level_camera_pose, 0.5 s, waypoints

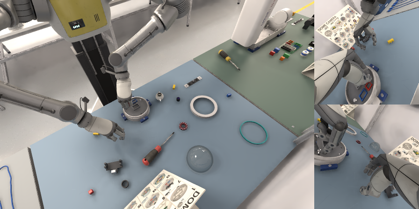R -221 666 315, 13 99 -1, 96 -13 -25, 44, tips 14 21 134, 25 81 135, 7 81 135, -11 44 71. L -187 654 472, 0 100 0, -16 0 99, 0, tips 17 -40 135, 18 -61 136, 7 -47 74, -11 -44 66. Base. Camera 705, -3 81 59, 100 4 0
R445667329513599499596487475044t500500500i500500500m500500500r500500500 L453663368500600500484500599000t500500500i500500500m500500500r500500500 B500500500

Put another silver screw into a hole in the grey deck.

R445666329513599499596487475044t500499500m500499500 L453664368500600500484500599000t501495499i501505499r500501501
